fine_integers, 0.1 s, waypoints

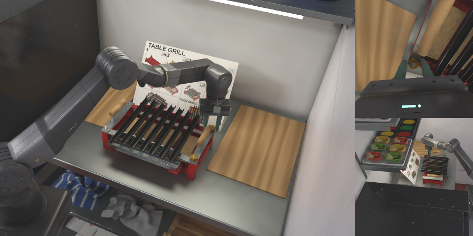R 492 -574 112, 0 0 -100, -20 98 0, 36. Base. Camera -566 -554 982, 78 8 -62, 15 -99 6
49165,-57402,11177,-3097,31237,-55,3609,0,0,0

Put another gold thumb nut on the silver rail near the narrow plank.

49435,-57153,13195,-3148,31226,-54,3609,0,-48,2
